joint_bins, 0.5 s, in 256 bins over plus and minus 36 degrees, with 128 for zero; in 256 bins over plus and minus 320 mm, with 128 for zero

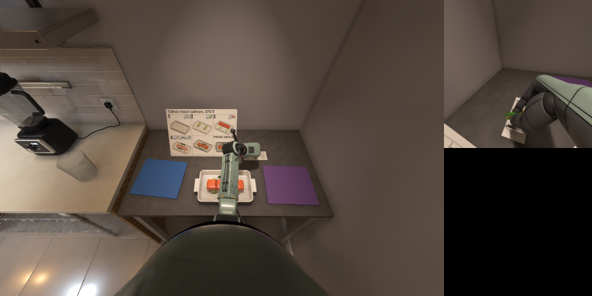R joints 5 20 81 -37 -68 101, 749 -166 953, 59 0 -81, 0 -100 0, 0, tips 20 44 149, 22 64 150, 8 54 76, -14 50 69. Torso joints 748. Base. Head 0 50. Camera 107 0 1724, 64 0 -77, 0 -100 0

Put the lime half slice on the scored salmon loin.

100 88 194 114 83 141 0 128 128 128 128 128 128 128 128 128 128 128 127 128 128 128 128 128 128
